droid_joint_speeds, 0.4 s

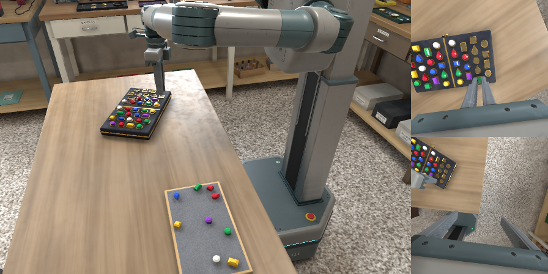R joints 121 52 -94 122 -63 97 -108, 459 -250 258, 0 0 -100, 0 -100 0, 128. L joints 101 18 -104 103 -82 77 61, 559 15 62, 0 1 -100, -37 -93 -1, 13. Torso joints 662. Base. Camera 616 1064 629, -17 -78 -60, -98 21 0

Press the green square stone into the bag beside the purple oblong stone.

[0.00, 0.00, 0.00, 0.00, 0.00, 0.00, 0.00, 0.00, 0.00, 0.00, 0.00, 0.00, 0.00, 0.00, 0.00, 1.00, 0.000, 0.000, 0.000, 0.000]
